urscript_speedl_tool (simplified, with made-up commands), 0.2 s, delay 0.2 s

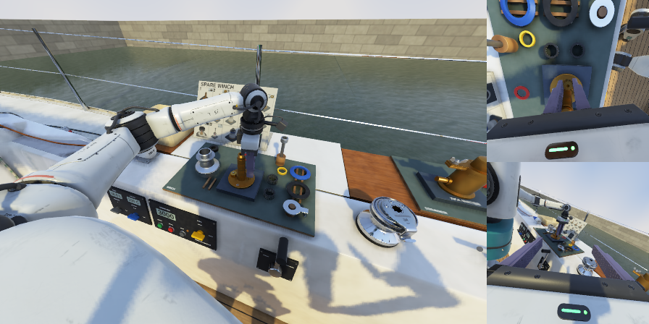R 355 220 -90, -47 7 88, 86 -21 47, 128. L 26 405 426, 0 100 -1, -15 -1 -99, 23. Base. Head 33 40. Camera 495, 0 65 76, 100 0 0

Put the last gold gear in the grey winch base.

right: speedl(in_tool([0.000, 0.000, 0.000, 0.00, 0.00, 0.00]), a=5)
right: rq_move(0)
left: speedl(in_tool([0.000, 0.000, 0.000, 0.00, 0.00, 0.00]), a=5)
left: rq_move(216)
set_base([0.000, 0.000, 0.00])
set_head([0.00, 0.00])
